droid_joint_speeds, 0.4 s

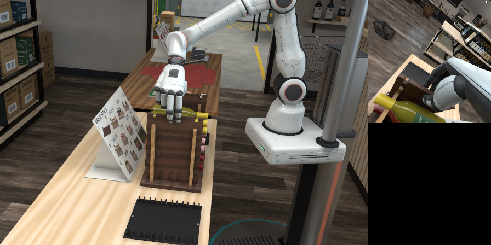R joints 12 9 114 25 71 -126, 533 47 310, -1 3 -100, 33 94 2, 16, tips 20 47 177, 33 83 178, 7 84 178, -14 61 80, -31 59 73. Torso joints 584. Base. Camera 796 1380 897, -20 -89 -41, -98 19 6

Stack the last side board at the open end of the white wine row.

[0.00, -0.01, -0.01, -0.02, 0.02, 0.01, 0.84, 0.002, 0.005, 0.000, 0.000, 0.000, 0.000, 0.000, 0.000, 0.000, 0.000, -0.001, 0.015, 0.000, -0.004, 0.014, 0.000, 0.000, 0.000, 0.000]
